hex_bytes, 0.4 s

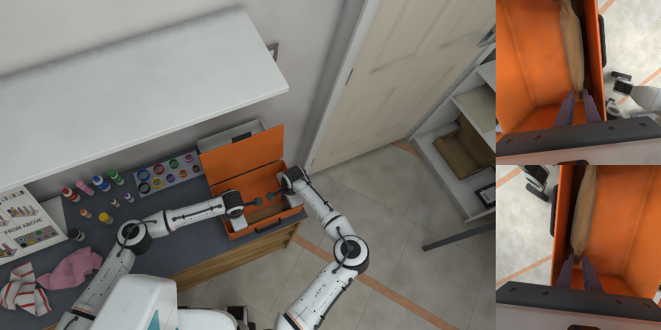R 141 1221 383, 0 100 0, -39 0 92, 21. L -52 1221 302, 0 100 0, 39 0 -92, 21. Base. Camera 1281, 0 91 40, 100 1 0

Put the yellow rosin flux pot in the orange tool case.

8038014DB800800800D5C8077FB4E1800800800D5F800800800
